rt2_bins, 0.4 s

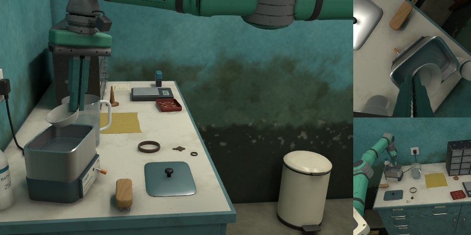R 659 566 191, 4 12 -99, 29 95 13, 4. Camera -44 1097 474, 57 -74 -34, -79 -62 2

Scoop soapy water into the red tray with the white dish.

0 131 127 117 126 129 128 251
